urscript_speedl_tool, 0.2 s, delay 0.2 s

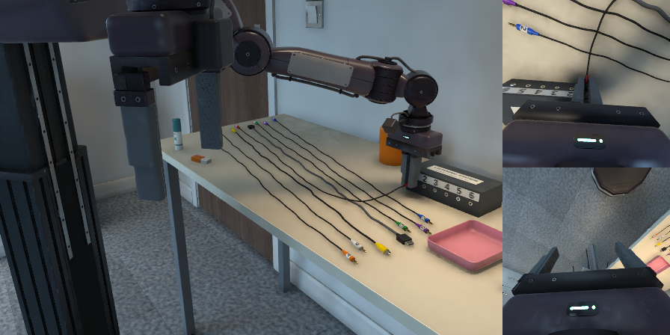R -63 131 374, 0 100 0, 30 0 95, 110. L 336 412 949, -2 100 0, -54 -1 84, 8. Base. Camera 444, -2 36 93, 100 4 0

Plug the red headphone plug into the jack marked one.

speedl(in_tool([-0.002, 0.002, 0.000, 0.00, 0.00, 0.00]), a=5) # right
rq_move(0) # right
speedl(in_tool([0.022, 0.000, 0.003, 0.00, 0.00, 0.00]), a=5) # left
rq_move(255) # left
set_base([0.000, 0.000, 0.00])
